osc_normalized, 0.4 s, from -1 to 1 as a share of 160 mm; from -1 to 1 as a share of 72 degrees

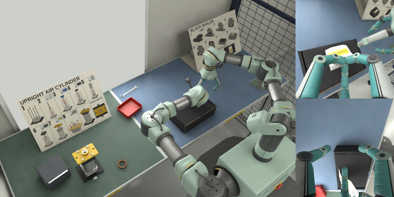R 572 -311 136, 0 -5 -100, -88 48 -3, 80, tips 0 -48 147, 41 24 147, -41 24 147. L 541 -181 156, 49 -43 -76, 16 -81 57, 1, tips 0 11 131, 4 -2 131, -9 -5 130. Base. Camera -162 649 1318, 54 -40 -75, -58 -81 2

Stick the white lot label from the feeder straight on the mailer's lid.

[-0.048, 0.125, -0.035, 0.000, 0.000, 0.000, -0.11, 0.000, 0.000, 0.000, 0.000, 0.000, 0.000, 0.000, 0.000, 0.000, -0.144, -0.003, -0.185, 0.000, 0.000, 0.000, 1.00, 0.000, 0.000, 0.000, 0.000, 0.000, 0.000, 0.000, 0.000, 0.000, 0.000, 0.000, 0.000]
